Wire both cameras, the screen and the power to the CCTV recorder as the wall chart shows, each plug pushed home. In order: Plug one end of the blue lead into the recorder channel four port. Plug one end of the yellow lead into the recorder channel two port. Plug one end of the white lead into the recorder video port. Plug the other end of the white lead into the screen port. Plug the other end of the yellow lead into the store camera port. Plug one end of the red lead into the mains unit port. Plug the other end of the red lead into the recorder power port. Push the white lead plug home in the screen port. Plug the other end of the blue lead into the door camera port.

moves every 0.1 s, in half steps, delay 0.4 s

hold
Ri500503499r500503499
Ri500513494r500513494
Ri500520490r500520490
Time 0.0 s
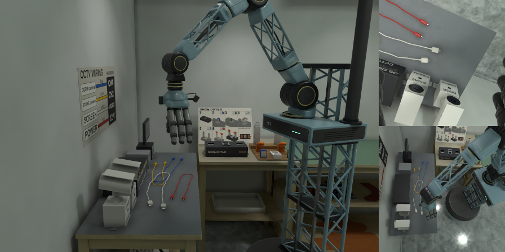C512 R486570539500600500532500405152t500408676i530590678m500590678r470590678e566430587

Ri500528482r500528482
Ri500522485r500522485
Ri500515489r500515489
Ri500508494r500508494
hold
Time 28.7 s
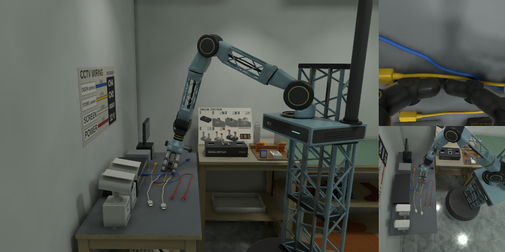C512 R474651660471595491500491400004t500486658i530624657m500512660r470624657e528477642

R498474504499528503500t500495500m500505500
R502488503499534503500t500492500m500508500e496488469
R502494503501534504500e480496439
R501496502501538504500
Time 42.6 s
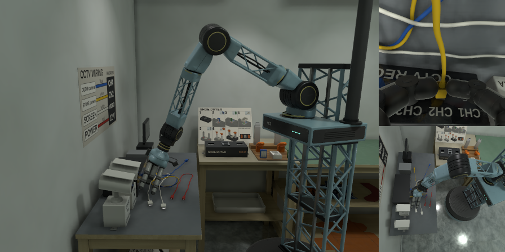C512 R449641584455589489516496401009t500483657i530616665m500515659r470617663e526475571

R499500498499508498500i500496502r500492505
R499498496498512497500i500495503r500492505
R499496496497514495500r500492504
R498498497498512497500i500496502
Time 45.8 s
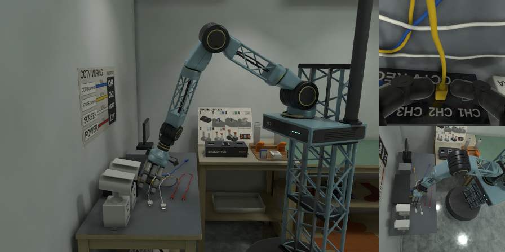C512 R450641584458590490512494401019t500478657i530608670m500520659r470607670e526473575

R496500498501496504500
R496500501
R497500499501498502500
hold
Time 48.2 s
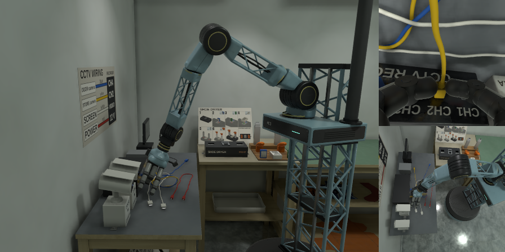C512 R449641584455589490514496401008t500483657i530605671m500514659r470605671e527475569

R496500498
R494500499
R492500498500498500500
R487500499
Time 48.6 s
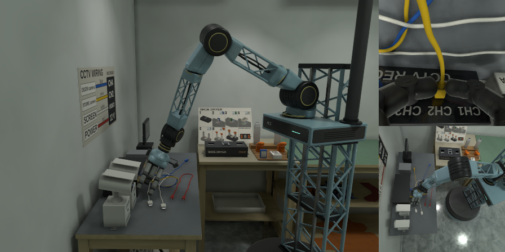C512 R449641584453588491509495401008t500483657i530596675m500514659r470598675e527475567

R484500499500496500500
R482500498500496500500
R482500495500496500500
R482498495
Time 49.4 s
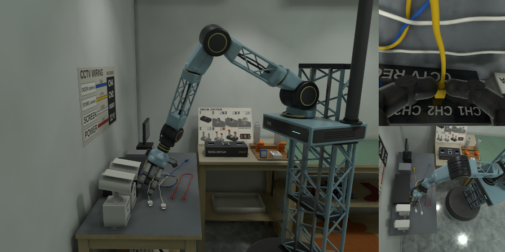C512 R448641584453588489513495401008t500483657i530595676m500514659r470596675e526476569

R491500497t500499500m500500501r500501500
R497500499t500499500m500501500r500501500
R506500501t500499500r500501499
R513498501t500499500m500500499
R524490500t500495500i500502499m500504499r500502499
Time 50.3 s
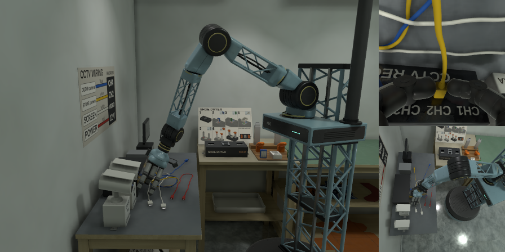C512 R449641584453588489513495401012t500481657i530595676m500516660r470595676e527475568

R534500447499442498500i500513490r500513490
R534504440499436498500i500510492r500510492
R535504435498436497500i500507495
R537504433498436497500
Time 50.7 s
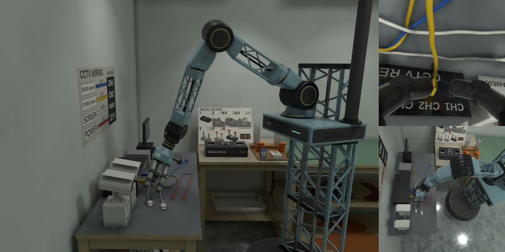C512 R456637581455588483525494403021t500476657i530609668m500521660r470610668e530471568

R535504435496436498500
R532506437498434497500r500501499
R527504445498434497500
R519504460499436496500
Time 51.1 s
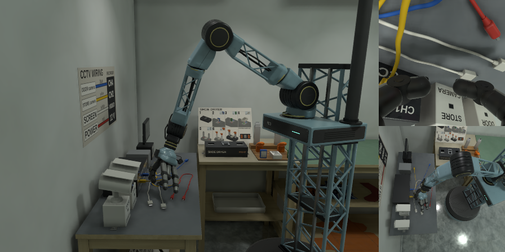C512 R462638570466588468559494419027t500474658i530622659m500524660r470623659e529471571

R510502476499436496500
R503500483501436497500
R501502487501438497500
R500500490501444497500
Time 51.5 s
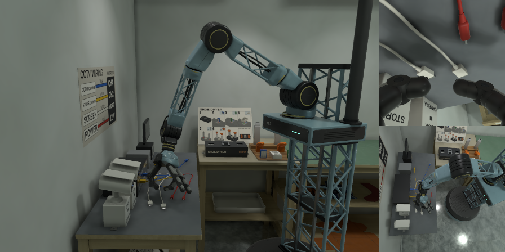C512 R471639555488588454591492460028t500474658i530625657m500524660r470624657e528473569

R502502492501452497500
R501500494499468498500
R502500496499484498500
R502500499500494500500
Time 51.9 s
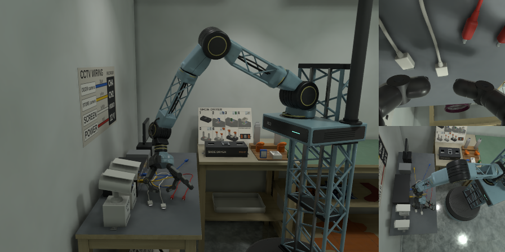C512 R473639551511588455599490505028t500474658i530625657m500524660r470625657e526480565

hold
hold
hold
R497504507
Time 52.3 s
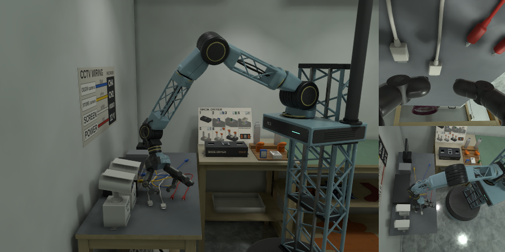C512 R473639550523588459595488529028t500474658i530625657m500524660r470625657e524484562

R496510515
R492522530500498500500
R491532543
R490538546500498500500
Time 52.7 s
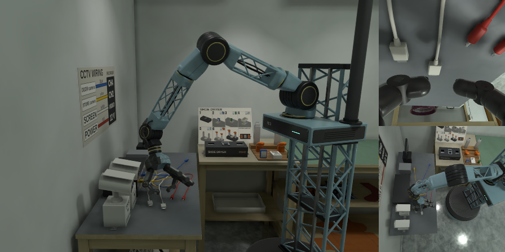C512 R473639550524588459595488530028t500474658i530625657m500524660r470625657e524484562

R492538537
R495534518
R500528500
R503516483
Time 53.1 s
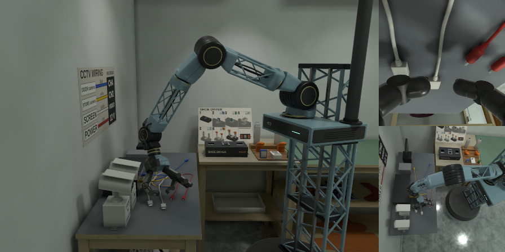C512 R472643555524588460594488531028t500474658i530625657m500524660r470625657e522488565

R505506472
R508504465
R508504463
R508504463
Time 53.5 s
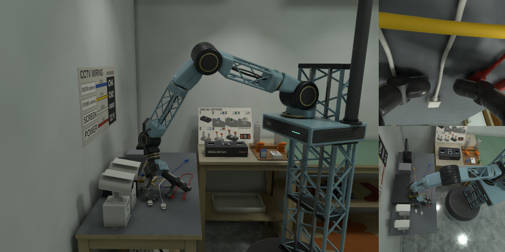C512 R471651559524588460594488531027t500474657i530625657m500524660r470625657e518494567

R508504463
R508504465
R507504468t500498502
R507504475
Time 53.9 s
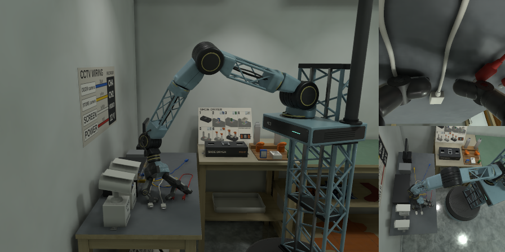C512 R472651553524588460594489531026t500475657i530625657m500524660r470625657e519494564

R506506484
Rt500497502
hold
Rt500502501m500496500
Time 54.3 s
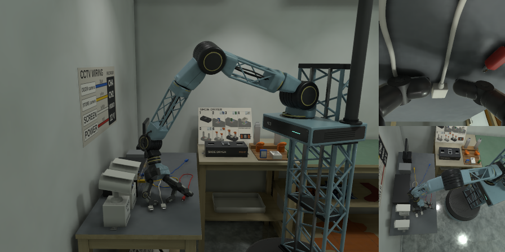C512 R473651547523589460594489531026t500475657i530625657m500524660r470625657e521494561

Rt500504501m500495500
Rm500495500
Rt500503501m500495500
Rt500503501m500495500
Rm500495500
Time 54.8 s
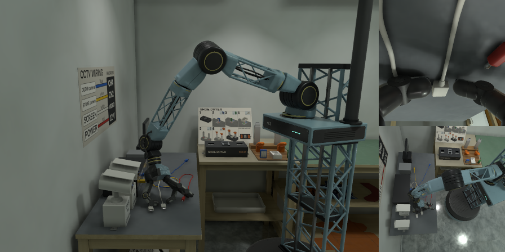C512 R473651546523589460594489531026t500475657i530625657m500524660r470625657e521494560

Rt500503501m500495500
Rt500499500m500499499
Rt500504498i500497502m500491495r500497503
Rt500509495i500494505m500483490r500493506
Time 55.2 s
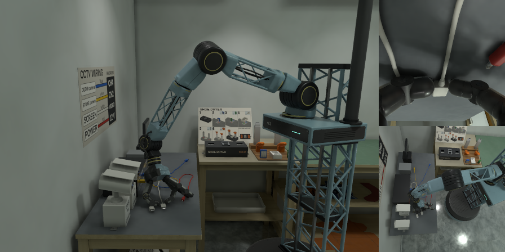C512 R473651546523589460594489531016t500478657i530625657m500517660r470625657e521494560

Rt500513494i500493506m500478487r500493506
Ri500492506r500492506
Ri500492506r500492506
Rt500514493i500492506r500492506
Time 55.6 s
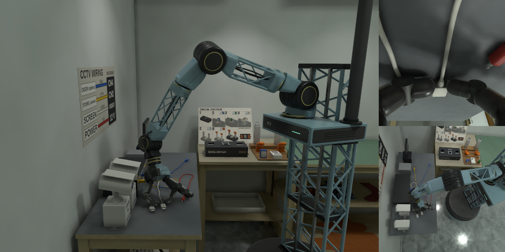C512 R473651546523589460594489531014t500479657i530624657m500516660r470624657e521494560

R503504498i500492506r500492505
R503500498i500492505r500492505
R503494501i500492505r500492505
R501484502i500492505m500478487r500492505
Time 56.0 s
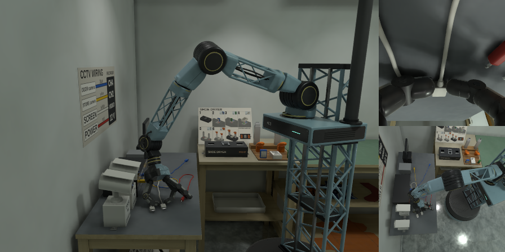C512 R473651546524588460594489531013t500479657i530620661m500515660r470617664e521494559

R501474502i500492505r500492505
R501470502t500513493i500492505m500480488r500494503
R499474503t500509495i500492505m500485492r500496502
R499484503t500507497i500491504m500488494
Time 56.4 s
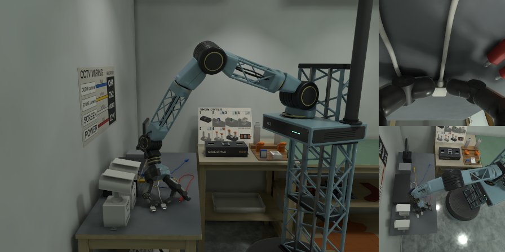C512 R473650546524588460594488531013t500479658i530612666m500515661r470606671e521493559

Ri500491504r500498501
R500498500
Rm500489494r500499500
R500498500
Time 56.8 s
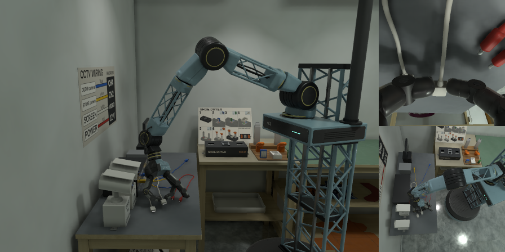C512 R474646546524588460594489531013t500479658i530604672m500515661r470598675e523489559

hold
R501498502t500508496r500499500
R499498506500504500500
R500492517500512500500
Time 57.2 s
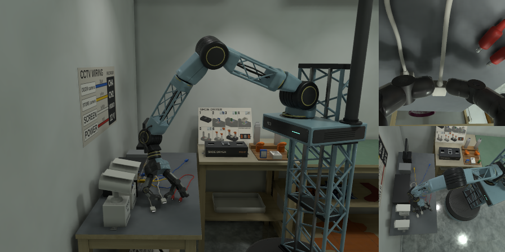C512 R473644546524588460594489531013t500479659i530594676m500515661r470596676e523489559

R501482536501526502500
R499474552499538503500
R500470563499546503500t500508495i500501500m500488493
R499468566498550501500t500510494m500486492
R501466568500552500500t500511494m500484491
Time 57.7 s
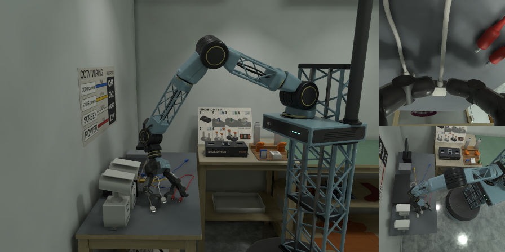C512 R473644547523588459595488528013t500479659i530594676m500515661r470595676e523487560

R501466568501552502500t500512493m500482489
R499466566501550502500t500513492m500480488
R499466566501550502500t500515491m500478486
R499468566501550502500
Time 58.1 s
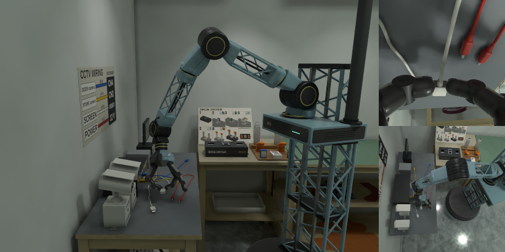C512 R473638559507588454599490497013t500479659i530595676m500515661r470595676e525478569

R501468565501550502500m500478487
R499470566501550502500
R497478566501552502500
R493496568503552501500
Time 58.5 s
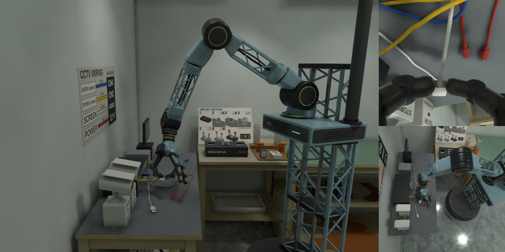C512 R472631572491589455593491464013t500479659i530595676m500515661r470595676e529467577

R488514571504550502500
R483530575504550502500
R482538576503552501500
R481542579503552501500
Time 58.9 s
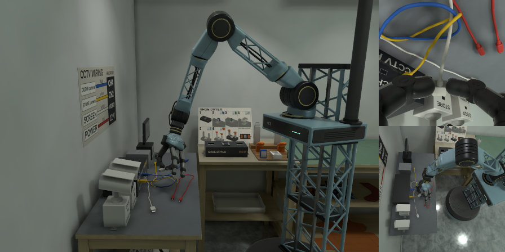C512 R471625587472589463570493429013t500479659i530595676m500515661r470595676e534460582

R479542575503550501500
R476540568504546502500
R472534551504534502500
R469526529501520502500
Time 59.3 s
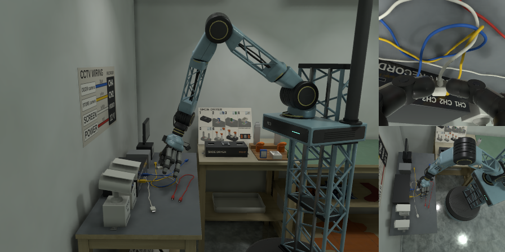C512 R468629603460589477540494408013t500479659i530595676m500515661r470595676e531462585

R471514515501510502500
R482508505m500477485
R492502498t500512493i500498501m500481489r500499501
Rt500508496i500497501m500487493r500497501
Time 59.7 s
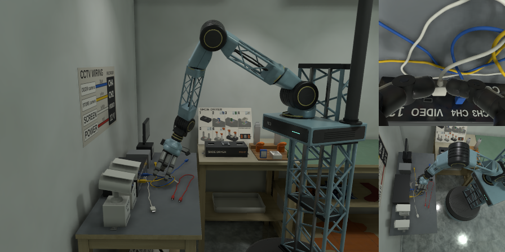C512 R463638618455589492509496400013t500479659i530595676m500515661r470595676e526471585

Ri500498501r500498501
Rr500499500
R500500500i500501500r500501499
hold
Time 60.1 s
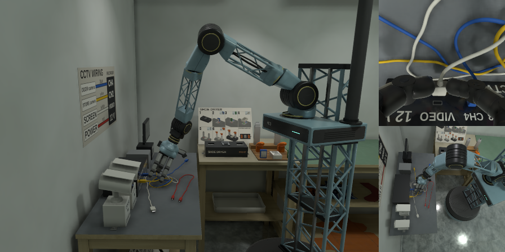C512 R459640619454589494505496400013t500479659i530595676m500515661r470595676e524473586

R496500501
R491500501
R484498501498502501500
R476498500497502502500
R476498500t500509495i500501499m500486492r500501500
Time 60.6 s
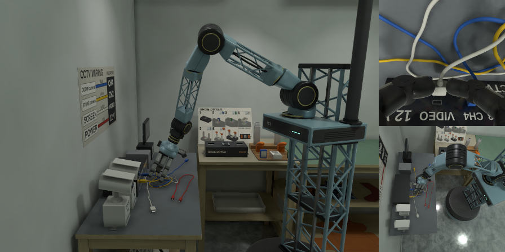C512 R459640620454589495505496400013t500479659i530594677m500515661r470593676e524474585

R478500500t500511494m500484491
R483500500t500512493m500482489
R484500499t500513493m500480488
R486498500t500514492m500478486
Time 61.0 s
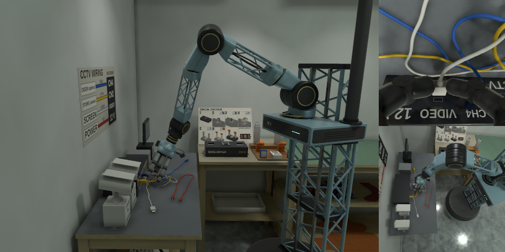C512 R456640620453588494504495400013t500479659i530594677m500515661r470593676e523474587

R490498500t500515491m500477485
hold
R493500500
hold
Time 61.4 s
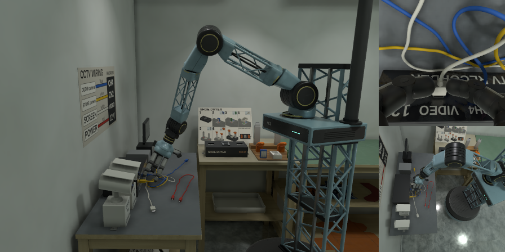C512 R452640620453588494504495400013t500479659i530594676m500515661r470595676e523474589

hold
R494500499
Rt500517490m500474483
R492500498498500501500
R487500499498498501500
R486500500
R483500500500498500500
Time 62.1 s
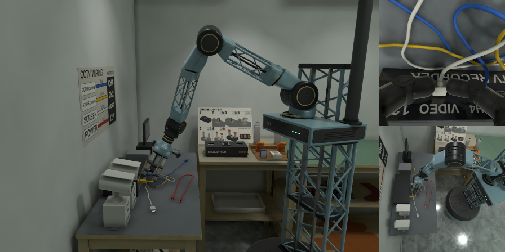C512 R451640620453588494504495400013t500479659i530594676m500515661r470594676e523474590

R480500499500496500500
R477500499
R476502497498498501500
R475500495
